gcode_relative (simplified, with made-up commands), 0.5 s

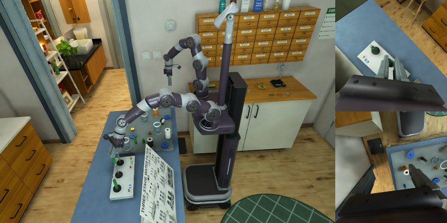R 300 -369 301, 0 0 -100, 0 100 0, 94. L 675 375 230, 42 33 -85, 61 -79 0, 17. Base. Camera 308 1186 1111, 2 -81 -59, -100 2 -6

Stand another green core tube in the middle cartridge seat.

T2 G91 G1 X1.0 Y1.6 Z-13.6 A0.0 B0.0 C0.0 S10.2
